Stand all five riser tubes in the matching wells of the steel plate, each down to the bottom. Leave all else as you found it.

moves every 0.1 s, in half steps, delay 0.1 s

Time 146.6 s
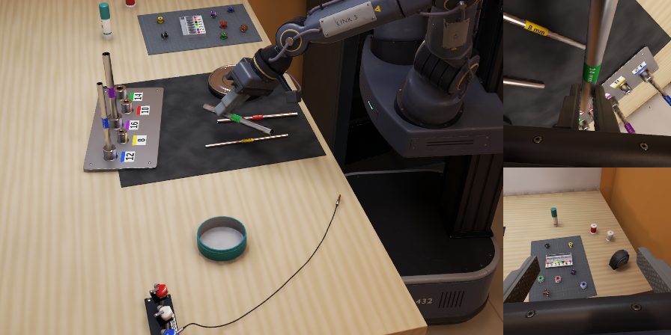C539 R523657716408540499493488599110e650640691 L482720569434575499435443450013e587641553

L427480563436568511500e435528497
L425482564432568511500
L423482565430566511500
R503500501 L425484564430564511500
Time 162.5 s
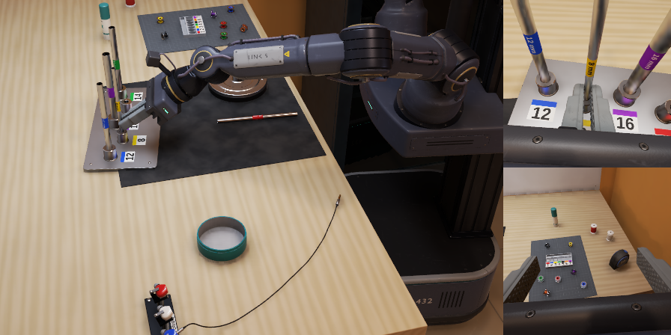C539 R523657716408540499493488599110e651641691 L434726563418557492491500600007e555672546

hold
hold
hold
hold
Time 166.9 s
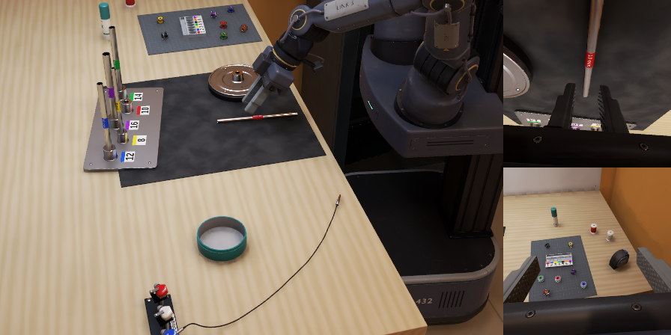C539 R523657716408540499493488599110e650641691 L500730584445583491516500401025e589641553

hold
L501500502
L501502502
hold
hold
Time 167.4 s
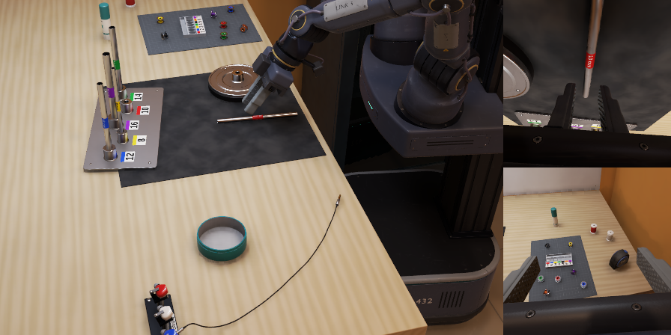C539 R523657716408540499493488599110e650641691 L500730584445583491516500401025e588641553

L494504500
L485510499
L478520497
L475526496
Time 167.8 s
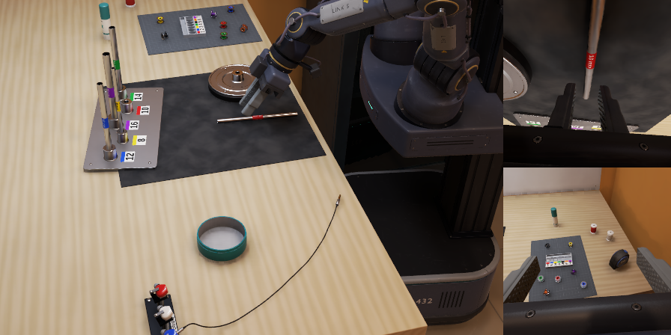C539 R523657716408540499493488599110e650641691 L497733584445583491516500401025e584643552

L484522497
L493516498
L497510499
L500506500
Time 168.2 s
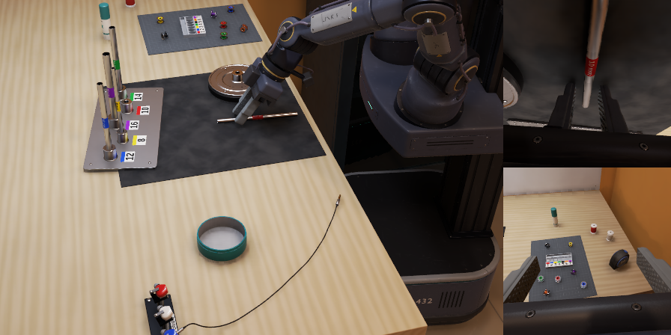C539 R523657716408540499493488599110e650641691 L494737583445583492516500401025e580646550

hold
hold
hold
L501500502500498500475
hold
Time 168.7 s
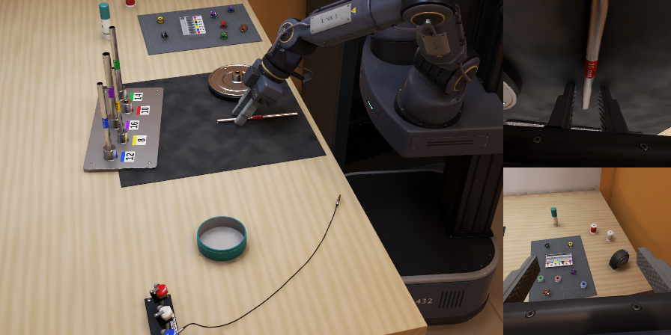C539 R523657716408540499493488599110e650641691 L494737583445583491516500401025e580646550

L501500502500500500500
hold
hold
hold
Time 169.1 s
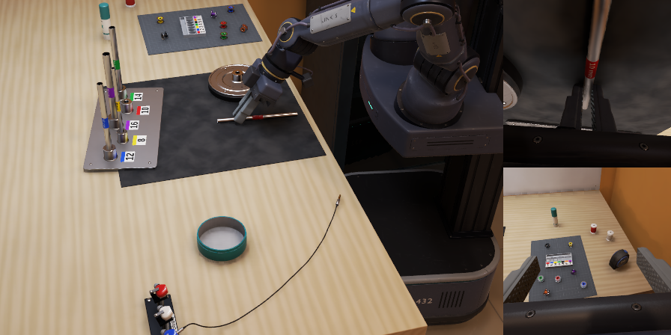C539 R523657716408540499493488599110e650641691 L494737583445583491516500401009e580646550

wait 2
L502492499
L500480500500502500500
L494464502494508500500
L488452502487516500500e516492503
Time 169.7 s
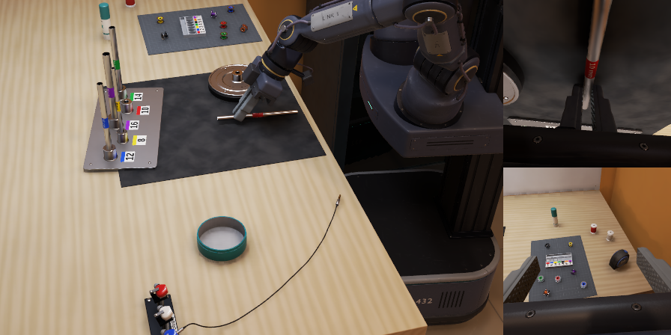C539 R523657716408540499493488599110e650641691 L494733583445583491514498401009e582645551

L479452505477532501500e508498499
L466454505467548503500e497502497
L454462507454564503500e482510496
L446470508444574502500e472518493
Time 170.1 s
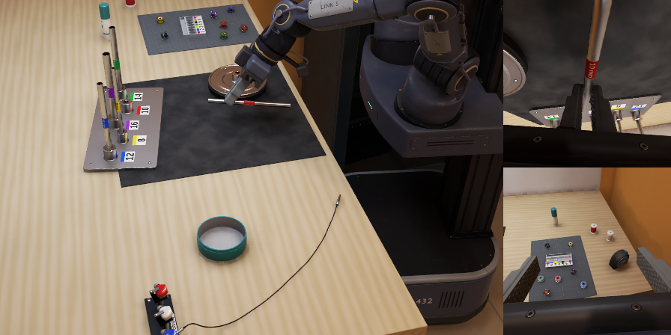C539 R523657716408540499493488599110e650641691 L487724584441580491481475405009e581645551

L442474509439578502500
L444474509438576504500
L444476511436576505500
L444480509436574505500
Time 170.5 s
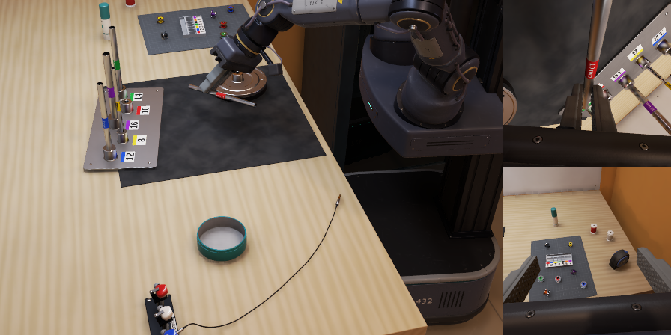C539 R523657716408540499493488599110e650641691 L474719586434574492438440449009e574649550

L442482509432574504500
L444484509432572504500e464524500
L443484511430570505500e463526502
L444486511430568505500e466522505
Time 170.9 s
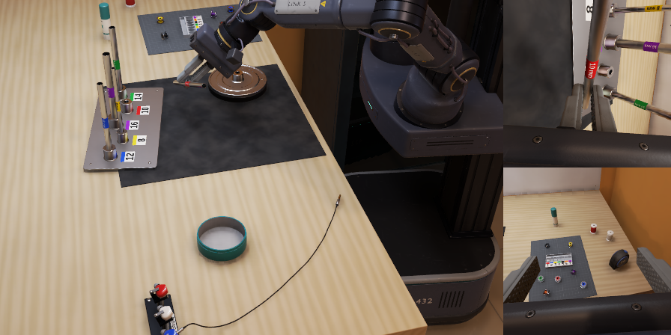C539 R523657716408540499493488599110e650641691 L461716588428569493432430521009e566654550

L444486511426568506500
L446488508428564506500
L442490509426564506500
L441494508429560508500
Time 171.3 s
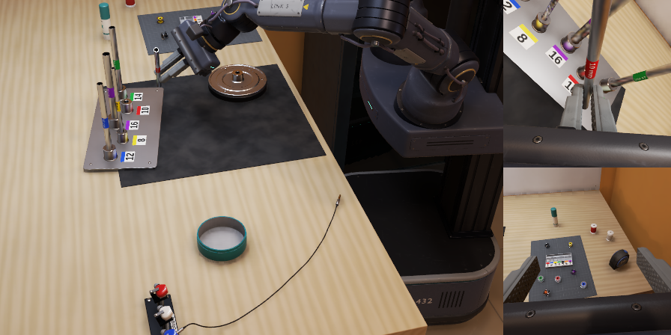C539 R523657716408540499493488599110e650641691 L449714590422562495460457581009e559658553

L441502506435552508500e462528513
L444510502445542506500e460532514
L452516502459530504500e464532512
L462518500473518503500
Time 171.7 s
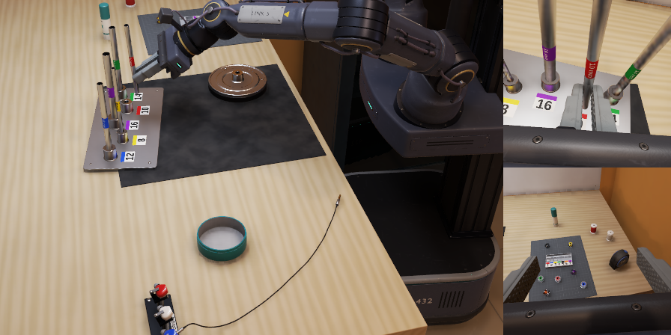C539 R523657716408540499493488599110e650641691 L436716591418557496491494599009e551665556

L477514500486510503500
L491508499
hold
L500500500
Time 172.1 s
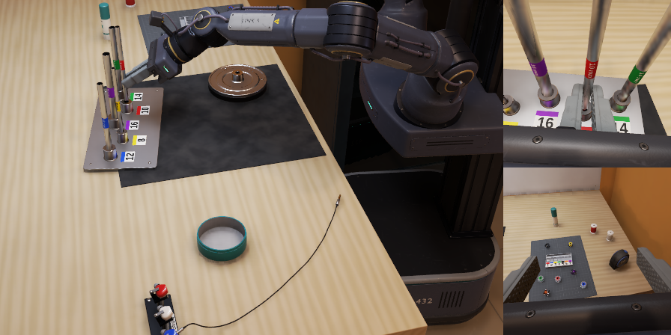C539 R523657716408540499493488599110e651641691 L433719591417556496496500600009e548667557

hold
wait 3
L503502501
L503506501
L500508500
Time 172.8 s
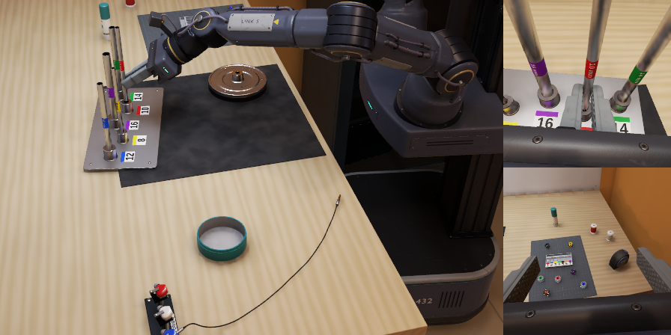C539 R523657716408540499493488599110e651641691 L433719591417556496495500600009e548667557

L500510500
L503510501
L503512501
L503510501
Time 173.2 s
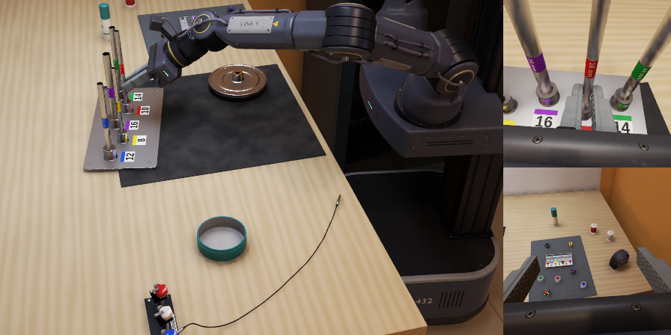C539 R523657716408540499493488599110e650641691 L432722591417556496495500600009e548668557

L503510501
L503510501
L503508501
L503510501
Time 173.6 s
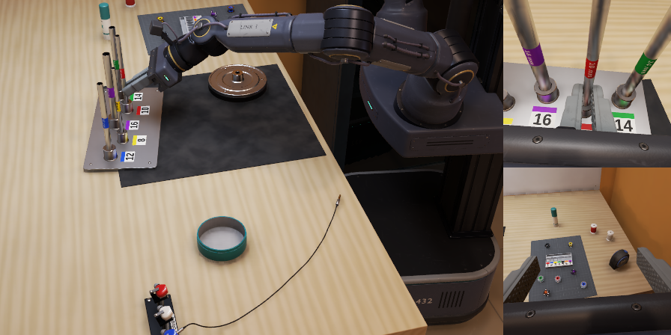C539 R523657716408540499493488599110e650641691 L432724591417556496495500600009e547669557

L503510501
L503510501
hold
hold
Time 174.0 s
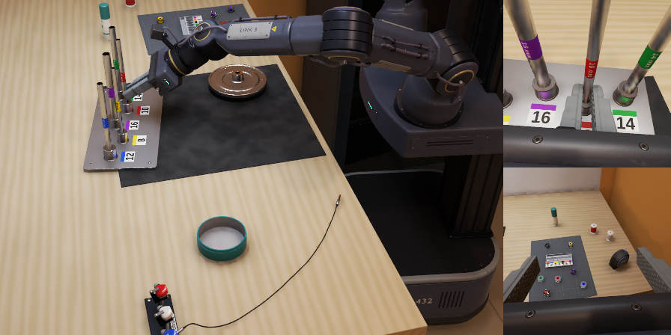C539 R523657716408540499493488599110e651641691 L432726591417556496495500600009e547670557

L503502501500500500515
hold
hold
hold
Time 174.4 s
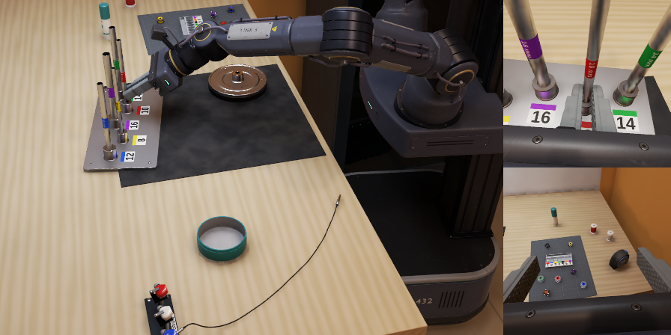C539 R523657716408540499493488599110e650641691 L433726591417555496495500600009e547670557

hold
hold
hold
L508494499
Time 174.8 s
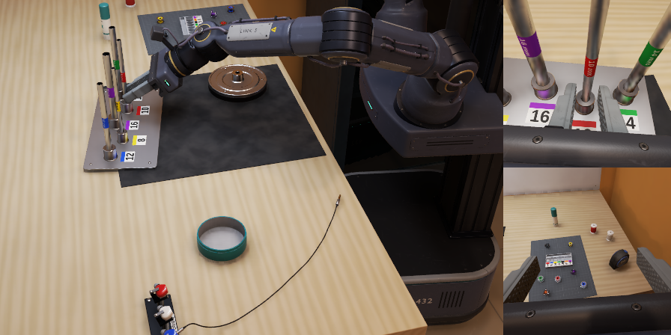C539 R523657716408540499493488599110e650641691 L433727591417556496495500600024e547670557

L515488501500500500506
L528476501
L537466502500500500526
L546456503e536466488
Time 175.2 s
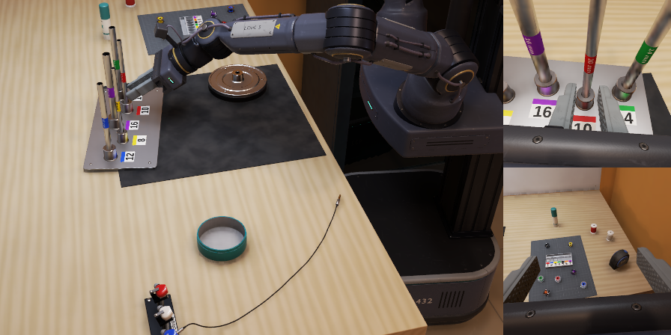C539 R523657716408540499493488599110e651641691 L437724591417556496495500600024e551665556

L548446505500500500540
L547438503499500498540
L541438503499500498540
L535444503500500500533
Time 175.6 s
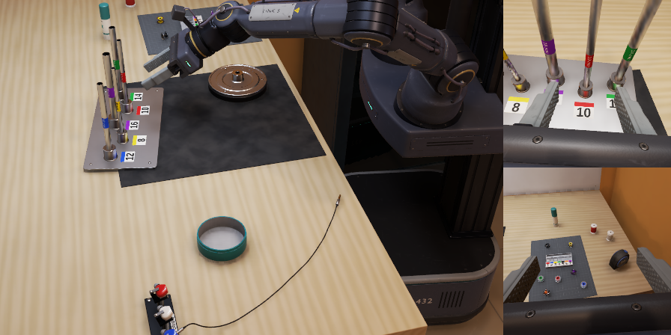C539 R523657716408540499493488599110e650641691 L446712591417556496495500600077e560656555

L528452503500500500526
L522466501
L513478502
L506488500
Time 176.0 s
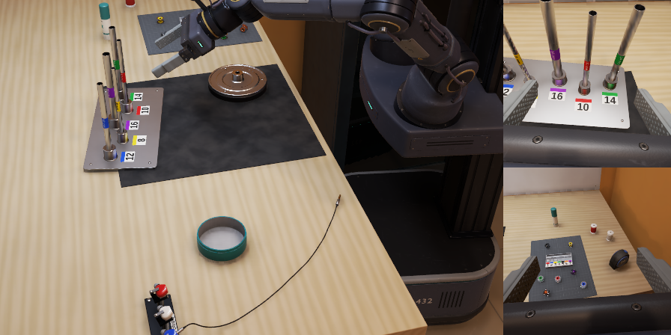C539 R523657716408540499493488599110e650641691 L452703592417556496495500600110e566651555

hold
hold
hold
hold
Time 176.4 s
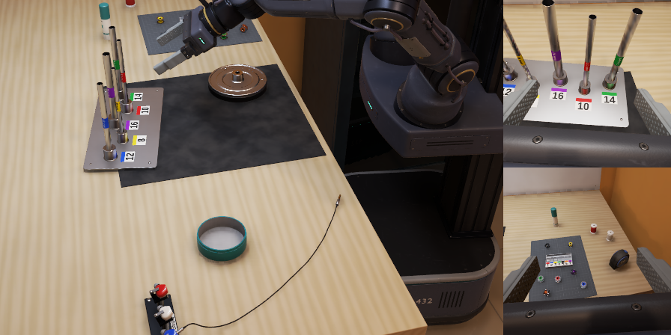C539 R523657716408540499493488599110e650641691 L452702592417556496495500600110e566651555

hold
hold
hold
hold
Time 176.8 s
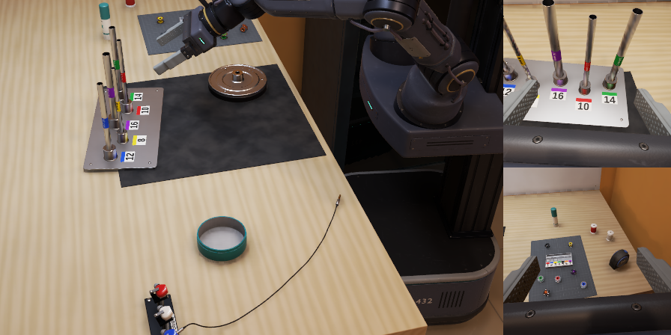C539 R523657716408540499493488599110e650641691 L452702592417556496495500600110e566651555

L503498501
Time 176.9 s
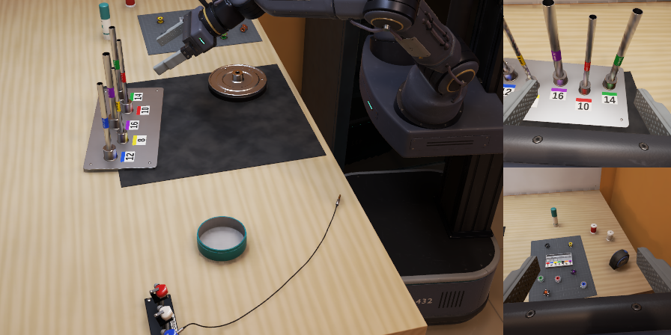C539 R523657716408540499493488599110e650641691 L452702592417556496495500600110e566651555

done
